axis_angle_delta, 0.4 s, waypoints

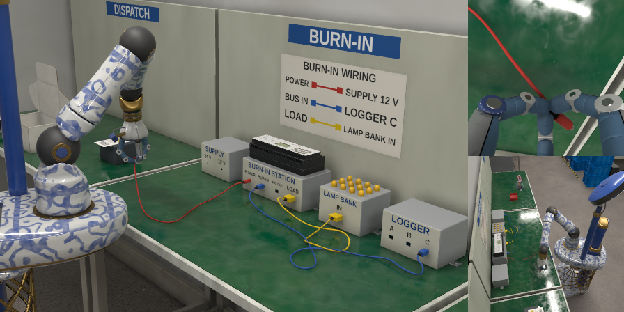R 300 345 906, 4 5 -100, -16 99 4, 1, tips 0 -3 133, 9 7 133, -9 4 131. Base. Camera 52 -1680 1572, 26 92 -30, 96 -27 0

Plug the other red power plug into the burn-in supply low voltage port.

position: 10.9 0.9 -0.7; rotation: 0.08 -0.05 -1.00 26.0; gripper: 0.0; thumb: 0.0 0.9 -0.7; index: -1.2 -0.9 -1.0; middle: 1.0 -0.4 -0.7
base: 0.0 0.0 0.0
